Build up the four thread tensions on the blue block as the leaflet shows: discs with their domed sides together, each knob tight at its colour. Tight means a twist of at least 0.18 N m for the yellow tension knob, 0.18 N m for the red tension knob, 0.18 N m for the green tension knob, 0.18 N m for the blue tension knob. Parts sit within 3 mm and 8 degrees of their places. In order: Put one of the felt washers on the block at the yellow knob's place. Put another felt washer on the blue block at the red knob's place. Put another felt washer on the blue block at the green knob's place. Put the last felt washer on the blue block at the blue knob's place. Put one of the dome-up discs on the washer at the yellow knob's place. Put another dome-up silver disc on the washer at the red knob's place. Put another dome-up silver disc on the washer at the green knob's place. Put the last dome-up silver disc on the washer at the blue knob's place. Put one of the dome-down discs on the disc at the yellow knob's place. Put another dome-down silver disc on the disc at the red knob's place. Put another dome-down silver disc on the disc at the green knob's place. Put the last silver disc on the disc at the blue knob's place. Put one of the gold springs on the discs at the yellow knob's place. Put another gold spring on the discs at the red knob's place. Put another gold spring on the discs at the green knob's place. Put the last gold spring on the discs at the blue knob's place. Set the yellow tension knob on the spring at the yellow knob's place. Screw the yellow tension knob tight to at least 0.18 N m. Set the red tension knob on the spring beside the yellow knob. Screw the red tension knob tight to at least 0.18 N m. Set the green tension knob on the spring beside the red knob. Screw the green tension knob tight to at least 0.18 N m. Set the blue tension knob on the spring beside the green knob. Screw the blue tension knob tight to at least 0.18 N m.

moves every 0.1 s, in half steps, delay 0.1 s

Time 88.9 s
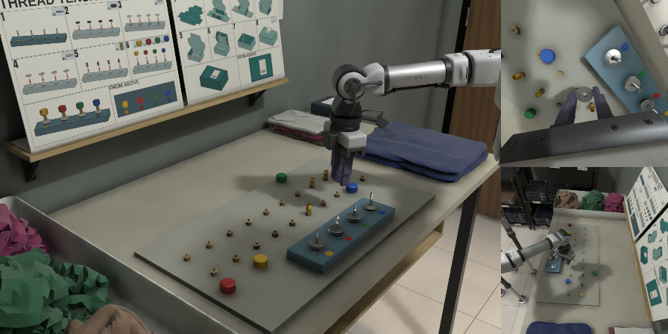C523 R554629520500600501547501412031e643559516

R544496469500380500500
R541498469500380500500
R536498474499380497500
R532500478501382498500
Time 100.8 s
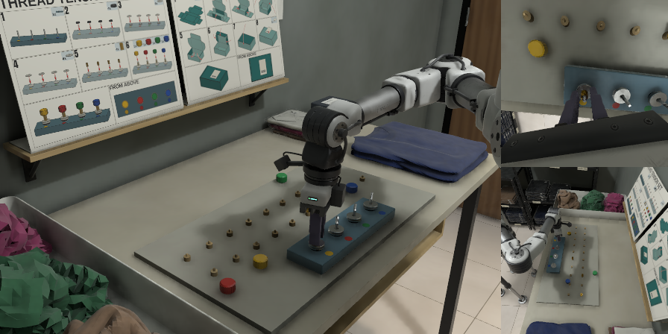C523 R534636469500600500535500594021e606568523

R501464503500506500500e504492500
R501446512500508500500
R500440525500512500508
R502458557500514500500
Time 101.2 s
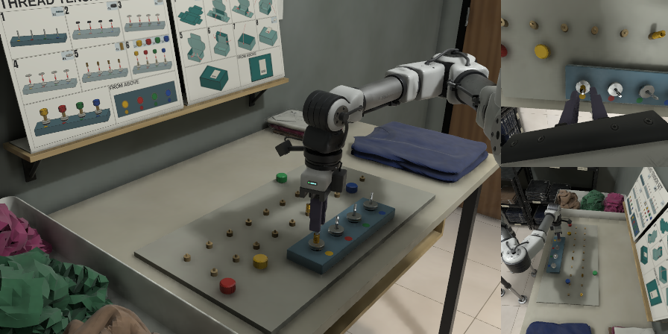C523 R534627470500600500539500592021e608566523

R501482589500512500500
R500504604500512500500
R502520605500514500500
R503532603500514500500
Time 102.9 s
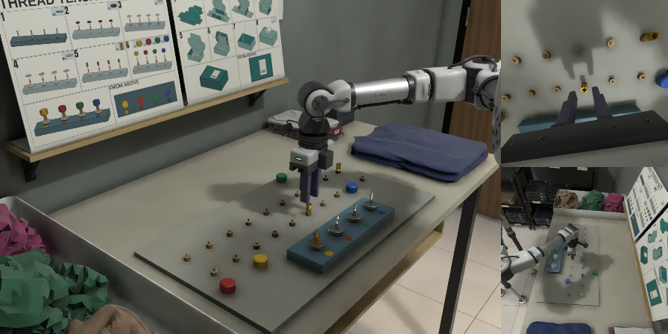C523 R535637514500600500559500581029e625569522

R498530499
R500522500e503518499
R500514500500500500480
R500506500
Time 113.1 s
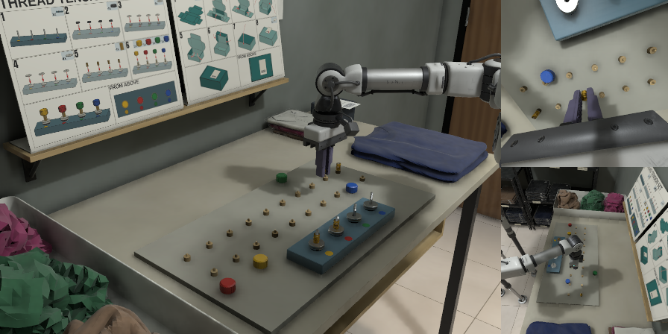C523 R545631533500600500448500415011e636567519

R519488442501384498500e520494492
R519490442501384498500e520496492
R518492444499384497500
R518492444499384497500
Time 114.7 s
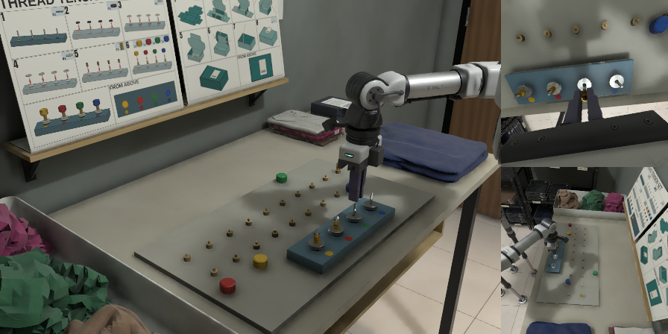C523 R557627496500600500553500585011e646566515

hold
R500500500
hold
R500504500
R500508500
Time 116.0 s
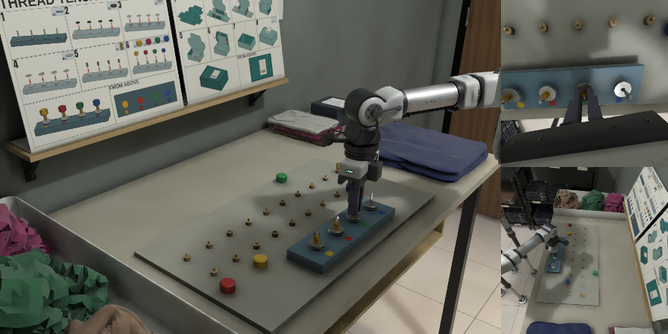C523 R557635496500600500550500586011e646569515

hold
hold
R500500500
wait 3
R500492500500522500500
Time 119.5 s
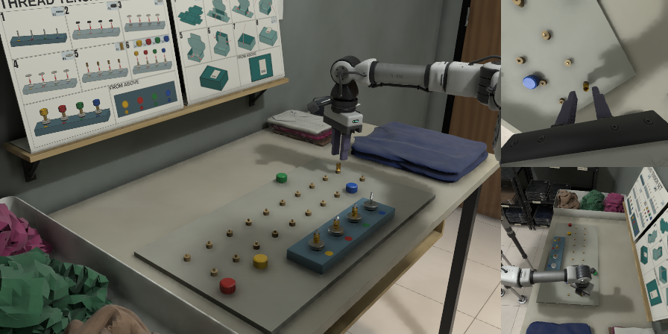C523 R560635572500600500460500592029e633570520

R500502500
hold
R500500500502500501500
hold
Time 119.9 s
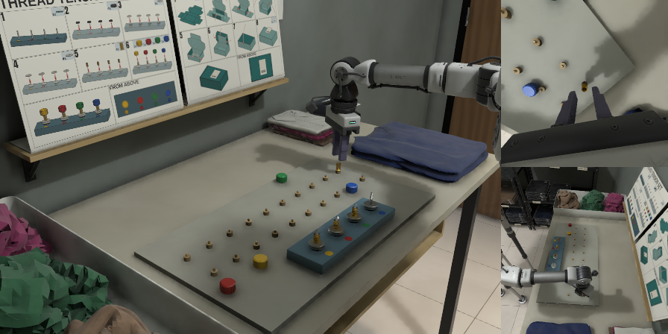C523 R560636573500600500470500595029e633570520

R500500500500500500500
R500502500
R500512500
R502522501
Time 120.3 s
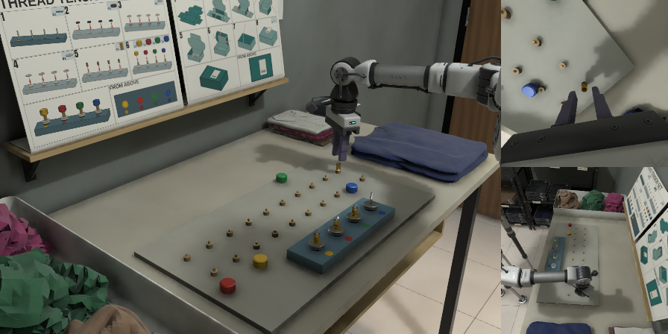C523 R560637573500600500470500595029e633570520

R502528501
R500528500
R500522500
R500516500500500500480
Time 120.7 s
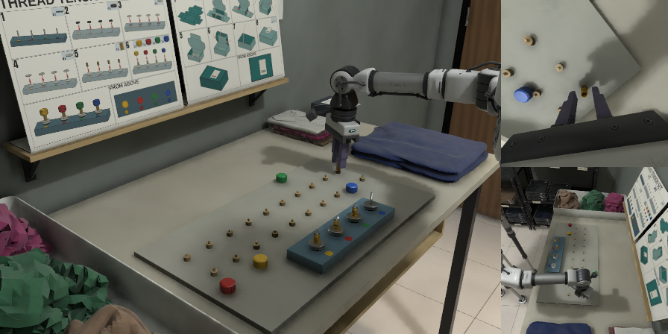C523 R560642573500600500470500595029e633573520

R500508500
R500504500
hold
hold
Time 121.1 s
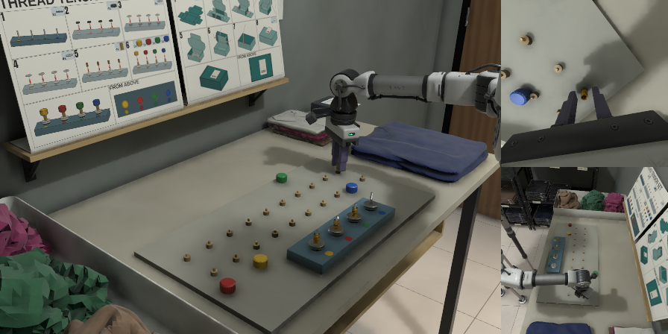C523 R560644573500600500470500595026e633574520

hold
hold
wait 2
R500494500500478500500
R500486500500452500500
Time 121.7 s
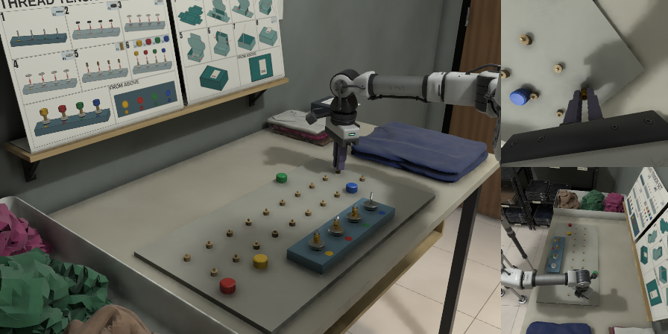C523 R560643573500600500464500593011e633574520

R500478496500420500500
R501474489501396498500e507490499
R504474475501384498500
R505476460500382500500
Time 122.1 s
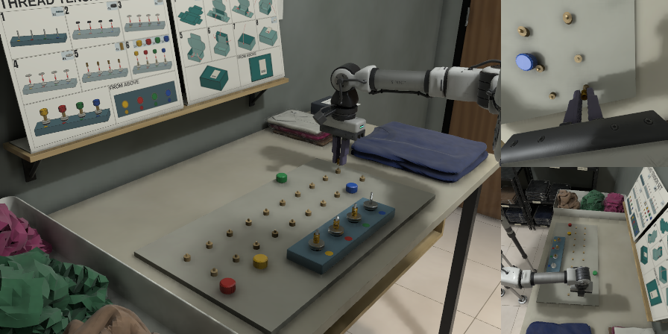C523 R560639571500600500417500556011e634572519

R507478447500382500500
R509482439500382500500
R508484437501380498500
R508484437501382498500
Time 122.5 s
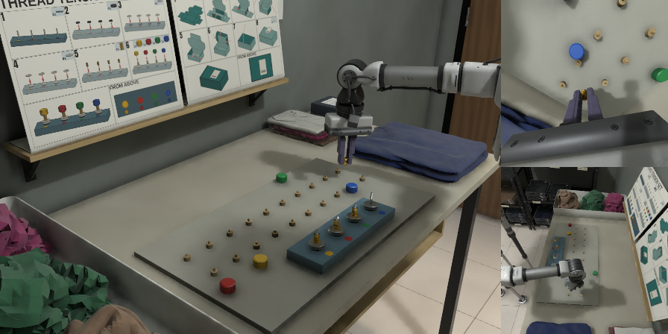C523 R562634558500600500408500461011e643567516

R508486437500382500500e532494485
R508488437498382499500e530500486
R509488435499382497500
R509488435501382498500
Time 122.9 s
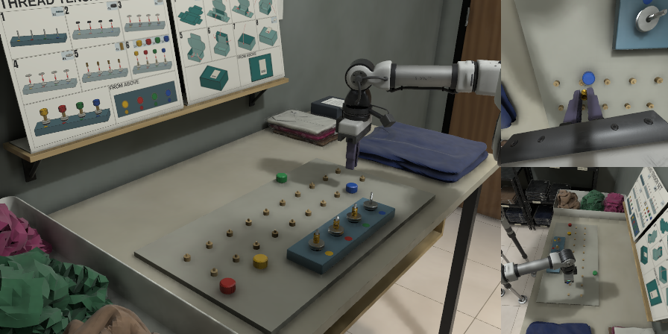C523 R564631546500600500462500408011e648567514

R509488435500382500500
R508490437498382499500
R508490437499382497500
R509492435501382498500e523500487
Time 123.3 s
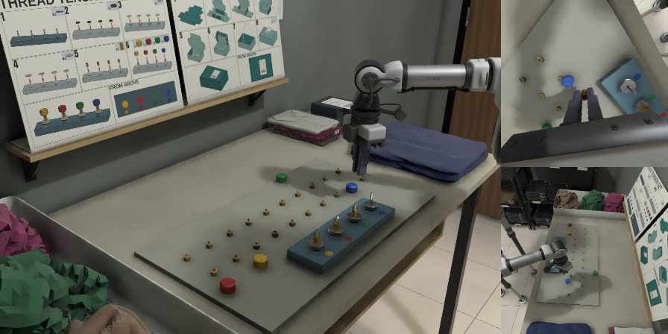C523 R566629532500600500547500412011e654564511

R509492435500382500500e518502487
R507494438498382499500e516500490
R507496447499382497500e513500493
R505496455501382498500e507498495
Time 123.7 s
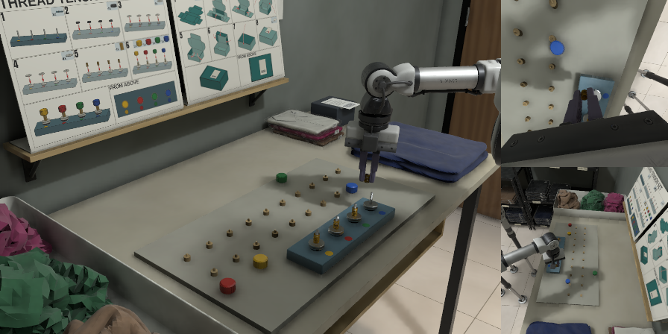C523 R568627517500600501600500492011e658563508

R504502462499382497500
R504500471498388499500
R503502481500416500500
R501502489500450500500
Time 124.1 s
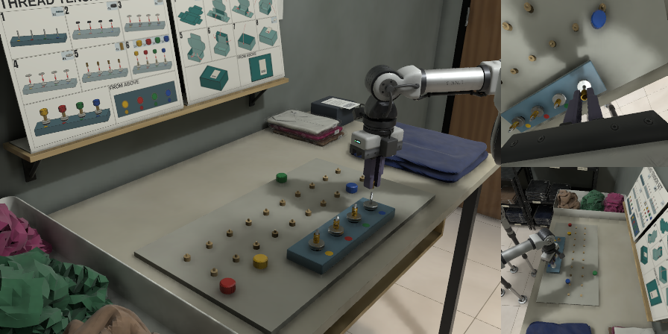C523 R569627510500600500576500564011e660563507

R500502496500476500500
hold
hold
hold
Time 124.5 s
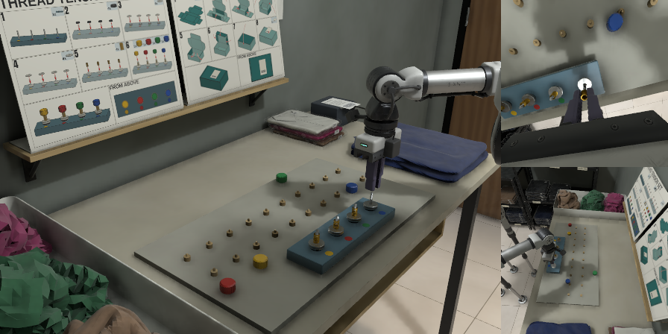C523 R569627510500600500569500572011e660563507

R500504500
R500508500
R500514500
R500518500
R500524500
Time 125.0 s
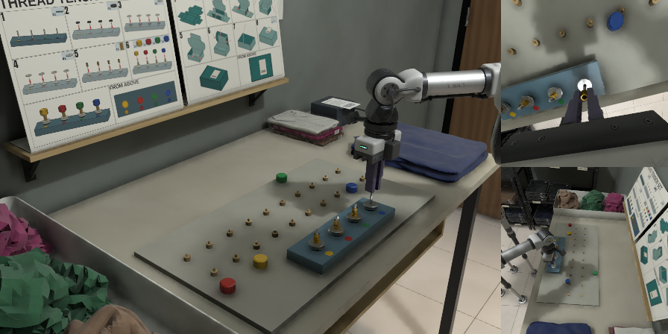C523 R569630510500600500569500572011e660565507

R500528500
R500526500
R500518500500500500510
R502512501
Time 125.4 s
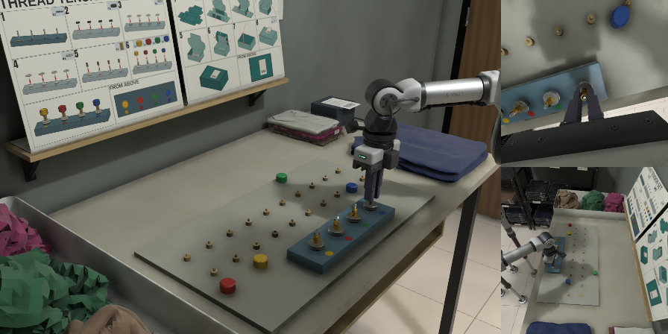C523 R569634510500600500569500572011e659567507

hold
R500502500
hold
hold
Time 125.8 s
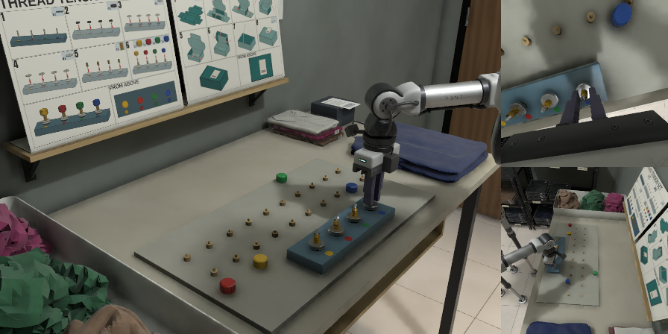C523 R569636510500600500569500572021e659568507

hold
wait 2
R500484500500496500500
R499466497500490500500
R492450494500486500500e494478503
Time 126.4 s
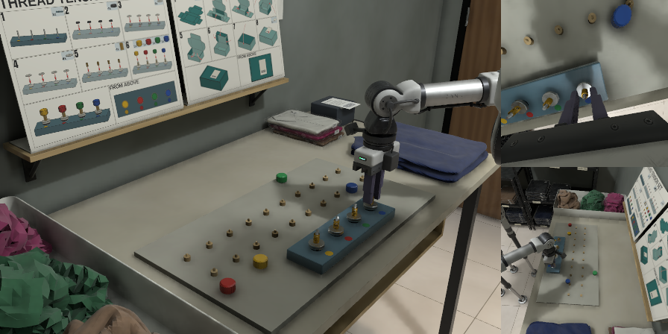C523 R569633509500600500567500575021e660566507

R479444484500482500521e483478511
R455456465500478500500e454484528
R432474449500478500500
R419492439500480500500
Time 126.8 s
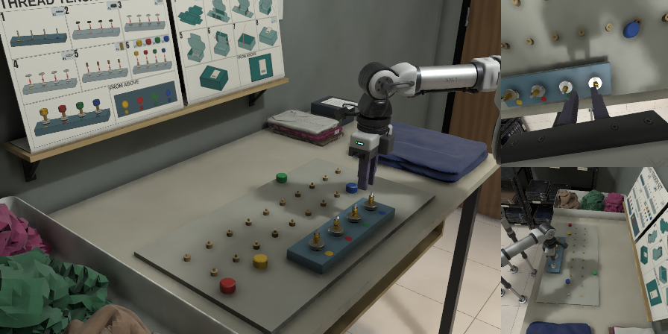C523 R562624504500600500556500583031e655563510

R416504436500480500500
R416510436500478500500
R416514436500478500500
R418518437500480500500
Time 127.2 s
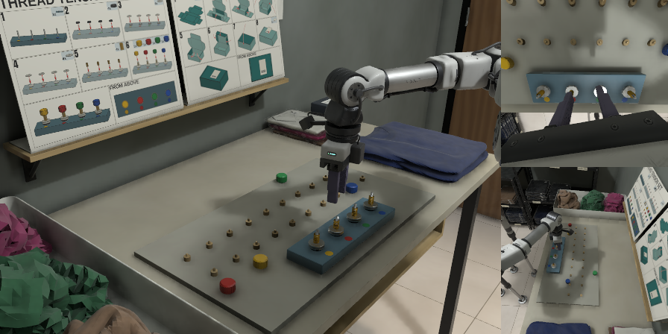C523 R544624490500600500543500590042e633562520

R418522437499480502500
R418524437499478502500
R420524438500478500500
R421526440500480500500e391526493
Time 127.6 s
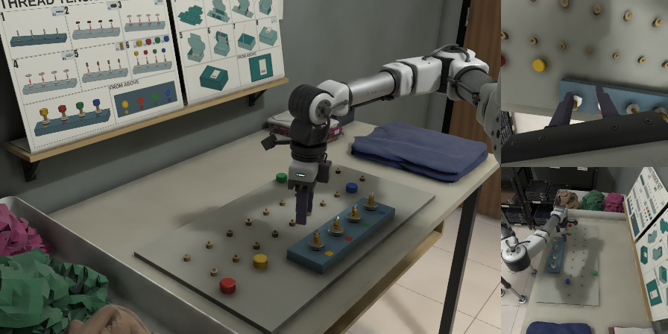C523 R524630475500600500526500597042e601564523

R422528441499480502500
R434528450499478502500
R446522461500480500500
R465518472500486500500
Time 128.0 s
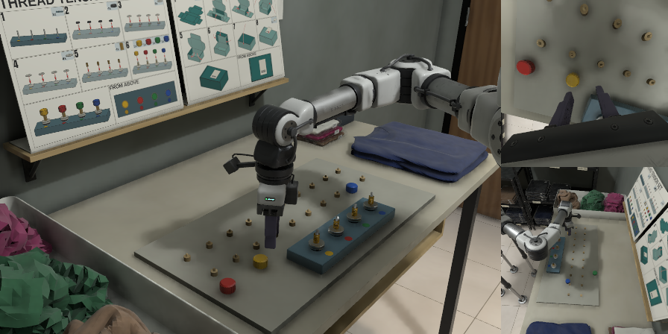C523 R510636464501600500511500599042e581569519

R479514484499492502500
R490508493499496502500
hold
hold
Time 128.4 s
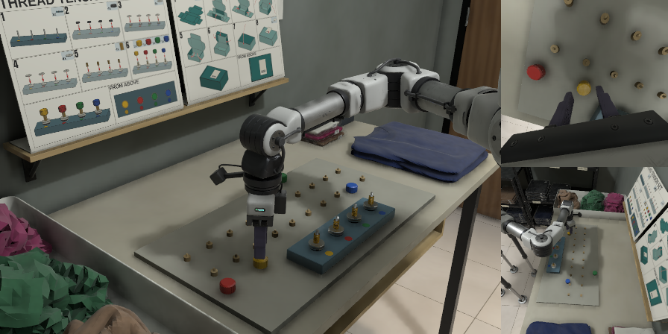C523 R507638462500600500507500600042e578570518

hold
R500510500
R500522500
R500528500
R501528498
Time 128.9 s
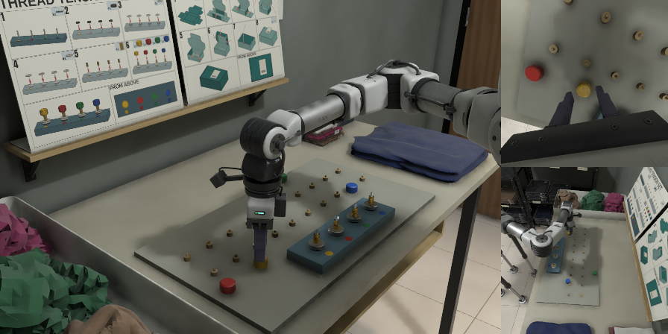C523 R507640462500600500507500600042e578571518

R501522498
R500514500500500500476
hold
R500504500
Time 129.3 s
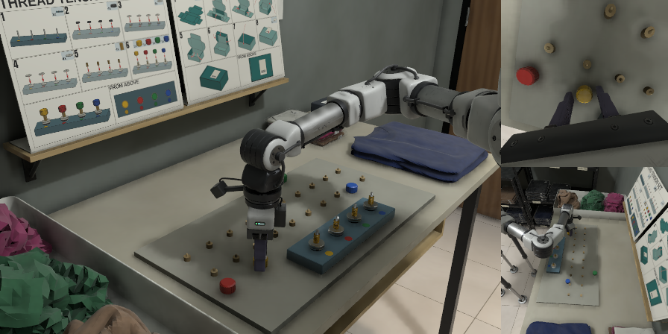C523 R507645462500600500507500600042e577573518

hold
hold
hold
hold
R502484501500494500500
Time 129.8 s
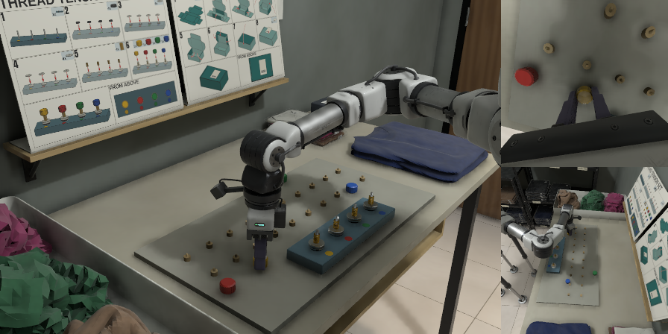C523 R507645462500600500507500600027e577573518

R510464503500490500500
R532442508500484500500
R556430514500478500500e554466517
R577434520501474498500
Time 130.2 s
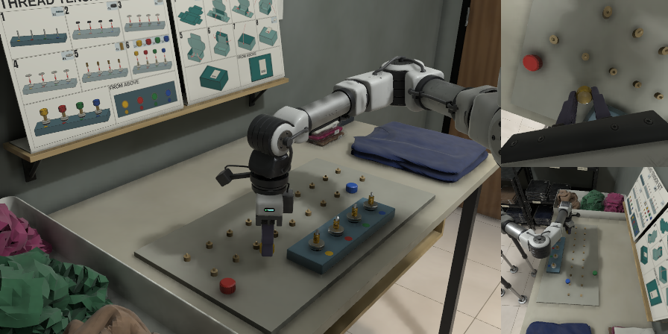C523 R512636463500600500497500600027e581569519

R588446521501474498500
R584464521501476498500
R572480517501476498500
R548498512500482500500
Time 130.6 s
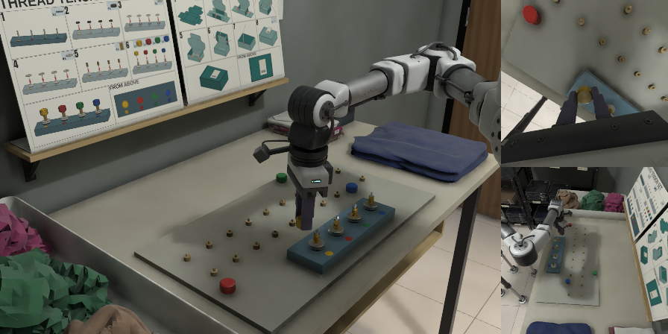C523 R531625468500600500476500597027e603562523

R526510507500490500500
R510510503
hold
hold
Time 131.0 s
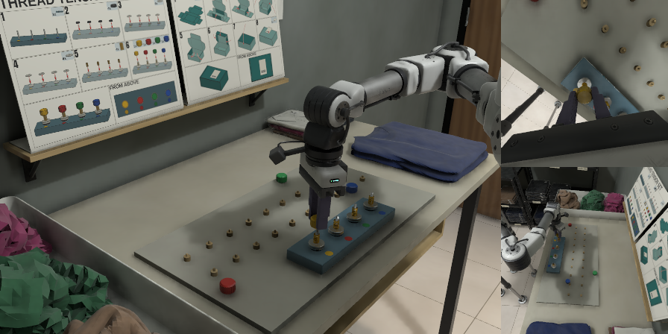C523 R534627468500600500472500596027e607562523

R500504500
R500508500
R500510500
R500512500
R500510500
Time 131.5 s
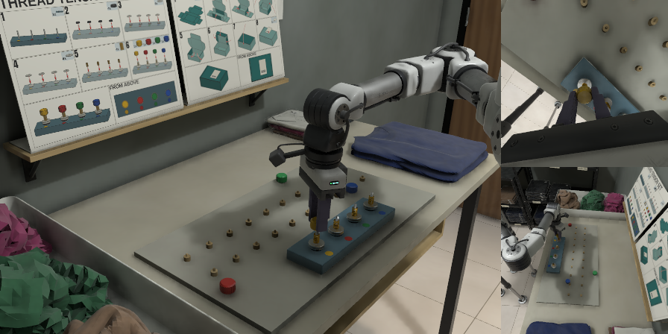C523 R534628468500600500472500596027e607563523

R500508500
hold
hold
R498502499498548499500
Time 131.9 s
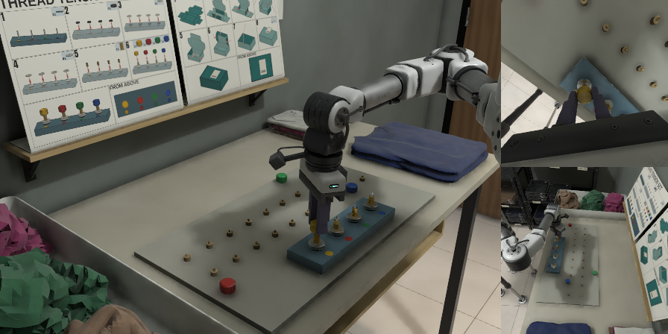C523 R534629469500600500472500596027e607563523

R500500500498598499500e500510500
R500500500499618502500
R500500500499620502500
R500500500497620501500
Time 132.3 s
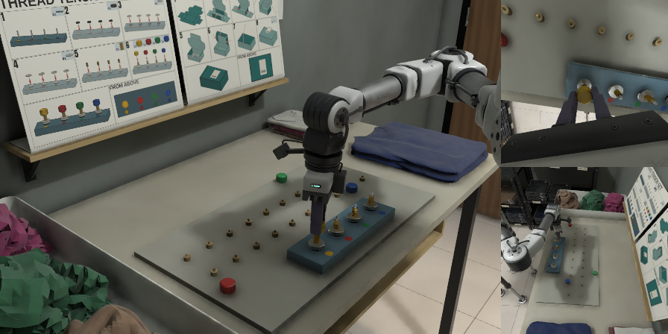C523 R534629469500600501539499592027e606564523

R500500500497620501500e504510502
R500500500497620501500
R500500500498620504500
R500500500498620504500
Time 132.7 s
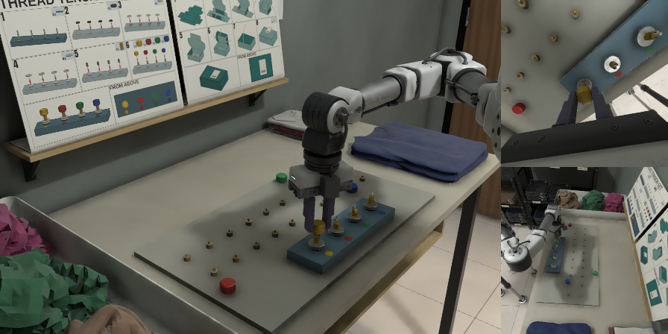C523 R534629469501600500596499527027e606565523

R502500501499620502500
R502500501499620502500
R502500501499620502500
R502500501499620502500
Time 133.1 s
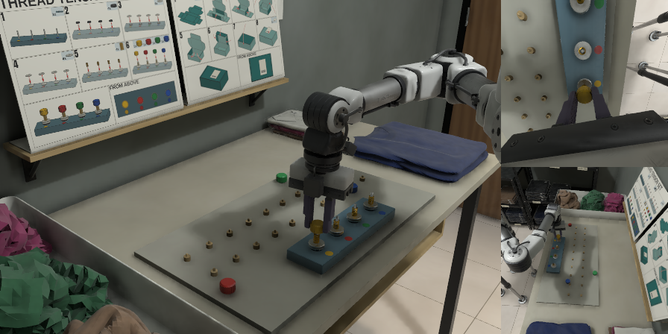C523 R534629469500600500581500442027e607566523

R502500501499620502500
R502500501500620500500
R503500499500618500500
R501500498498618499500e497512501
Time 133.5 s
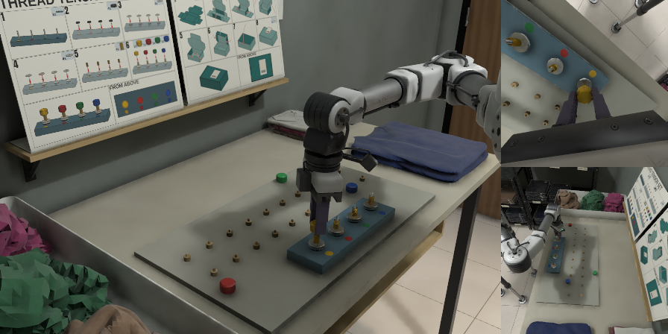C523 R534629469500600500505500400027e607567523

R501500498498620499500
R501500498497620501500
R501500498497620501500e503510499
R501500498497620501500
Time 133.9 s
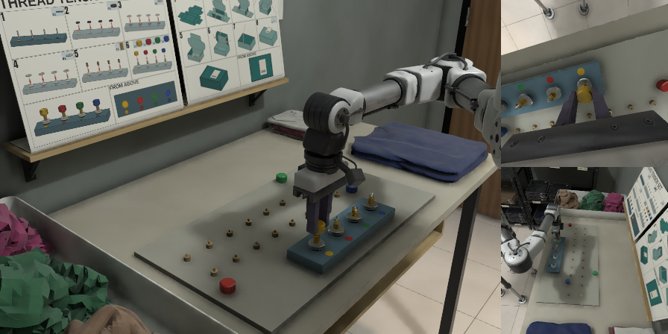C523 R534629469500600500426500433027e607568523

R501500498497620501500
R501500498497620501500
R501500498499612502510
R500500500499570502509
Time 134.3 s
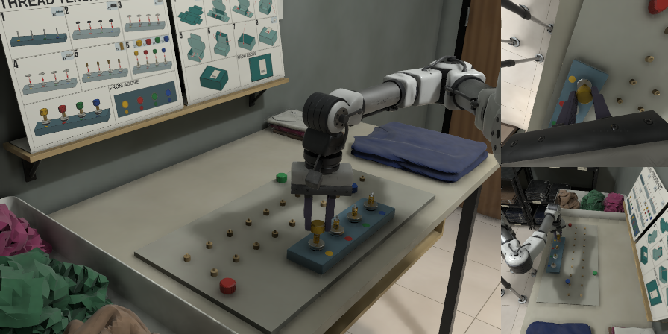C523 R534629469500600500401500516027e607570523

hold
R501500498499504502500
hold
hold
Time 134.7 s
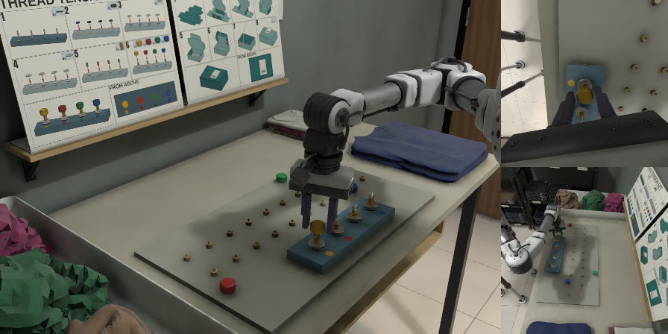C523 R535630468500600500407500536036e607570523

R499500502500492500500
R499500502500450500500e496502498
R500500500501406498500
R500498500501384498500
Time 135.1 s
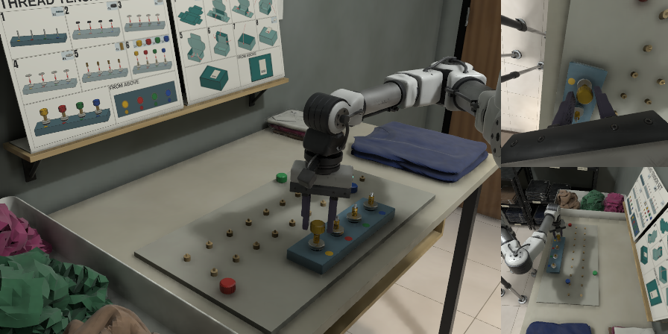C523 R534630468500600500400500501036e607570523

R499498502500380500500
R500502500500380500500
R500500500502380501500
R500500500502380501500
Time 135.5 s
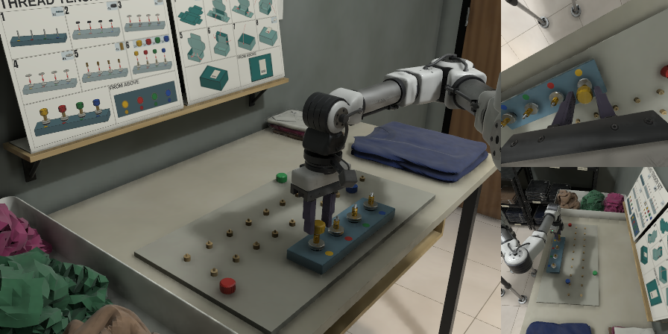C523 R534630469500600500429500430036e607569523

R500500500500380500500
R500500500500382500500
R500500500502382501500
R500500500503380499500
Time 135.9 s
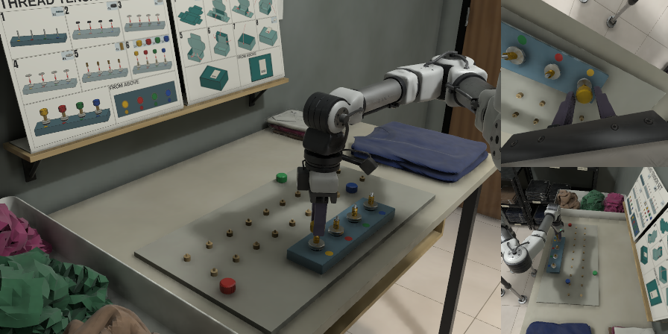C523 R534629469500600500521500402036e607567523

R500500500501380498500
R500500500500380500500
R500500500500380500500e502506501
R500500500500380500500
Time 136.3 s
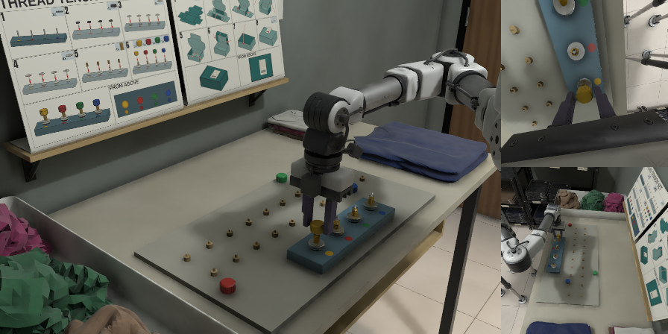C523 R534629469500600500584500446036e607566523

R500502500502380501500
R500502500503382499500
R500498500501382498500e497498501
R500498500501380498500
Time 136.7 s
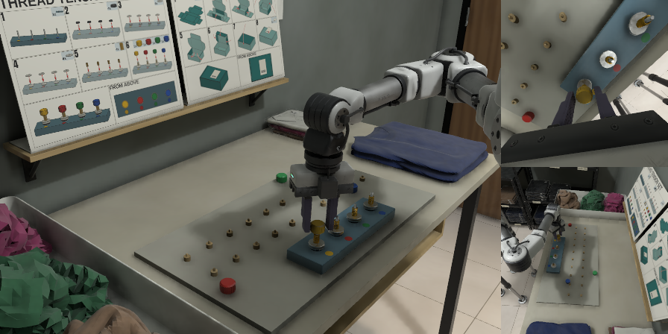C523 R534629469500600500591500541036e607565523

R500500500500380500500
R500500500500380500500e501498498
R500500500502380501500
R500500500502380501500
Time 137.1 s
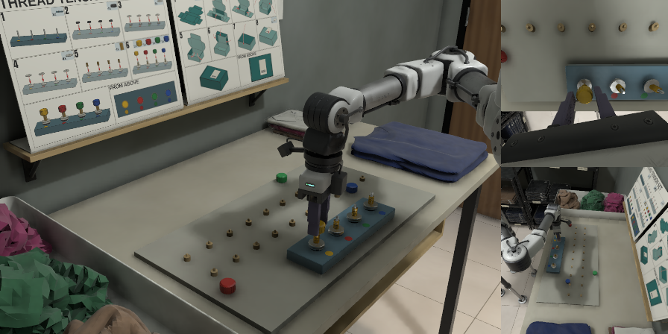C523 R534630468500600500535500594036e607565523

R500498500501390498483
R500500500501430498500
hold
hold
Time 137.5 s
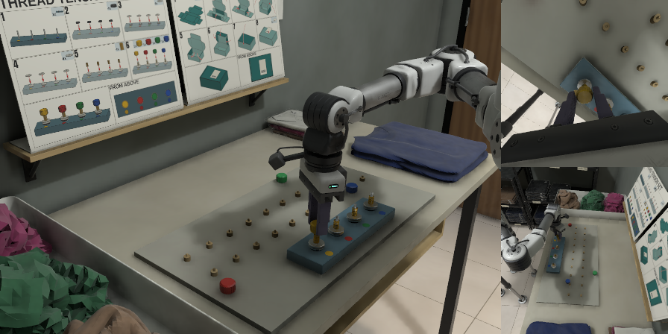C523 R534629469500600500472500596027e607564523

R500502500500500500500
hold
hold
R500502500500500500490
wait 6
R500502500500550500500
R500500500500600500500
